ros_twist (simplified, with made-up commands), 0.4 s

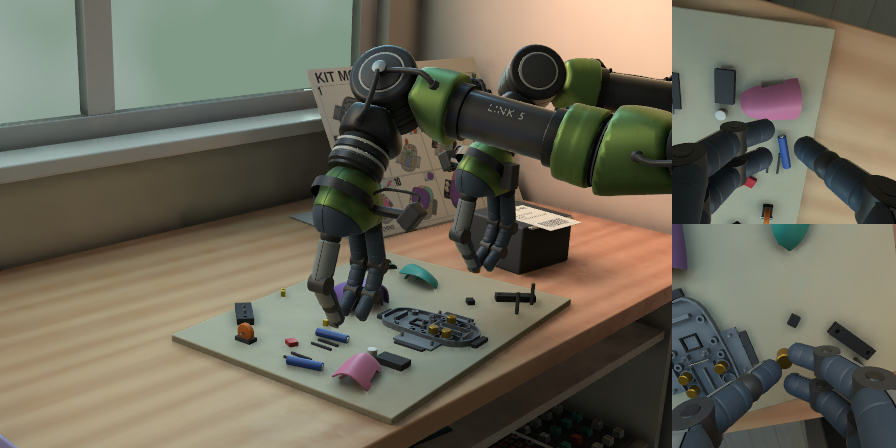R 391 56 82, 1 -1 -100, -22 -97 1, 2, tips 0 -10 146, 12 11 148, -12 7 146. L 403 330 92, 0 0 -100, -3 100 0, 14, tips 0 16 146, 12 -15 147, -12 -15 147. Base. Camera -137 1069 457, 58 -77 -29, -79 -61 3

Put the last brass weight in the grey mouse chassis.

right_twist: {linear: {x: -0.055, y: 0.134, z: -0.051}, angular: {x: -0.01, y: 0.00, z: -0.13}}
right_gripper: {position: 0.000}
right_thumb: {thumb_x: 0.000, thumb_y: 0.000, thumb_z: 0.000}
right_index: {index_x: 0.000, index_y: 0.000, index_z: 0.000}
right_middle: {middle_x: 0.000, middle_y: 0.000, middle_z: 0.000}
left_twist: {linear: {x: 0.000, y: 0.001, z: 0.000}, angular: {x: 0.00, y: 0.00, z: 0.00}}
left_gripper: {position: 0.014}
left_thumb: {thumb_x: 0.000, thumb_y: 0.000, thumb_z: 0.000}
left_index: {index_x: 0.000, index_y: 0.000, index_z: 0.000}
left_middle: {middle_x: 0.000, middle_y: 0.000, middle_z: 0.000}
cmd_vel: {linear: {x: 0.000, y: 0.000}, angular: {z: 0.000}}
